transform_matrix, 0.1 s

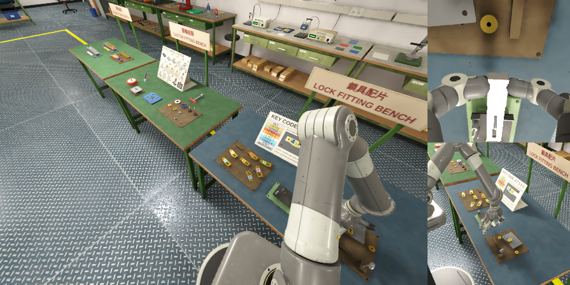R 453 -175 88, 0 2 -100, -98 22 1, 18, tips 0 -22 157, 30 95 176, 0 19 159, -30 95 176. Base. Camera 6 196 902, 55 33 -77, 51 -86 0
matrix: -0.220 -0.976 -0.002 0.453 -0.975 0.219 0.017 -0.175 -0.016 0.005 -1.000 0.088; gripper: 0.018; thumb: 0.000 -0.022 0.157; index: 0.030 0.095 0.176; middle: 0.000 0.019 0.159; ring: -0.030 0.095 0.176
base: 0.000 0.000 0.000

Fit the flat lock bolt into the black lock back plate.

matrix: -0.220 -0.975 0.001 0.471 -0.975 0.220 0.026 -0.130 -0.026 0.004 -1.000 0.088; gripper: 0.003; thumb: 0.000 -0.006 0.148; index: 0.030 0.095 0.177; middle: 0.000 -0.007 0.144; ring: -0.030 0.095 0.177
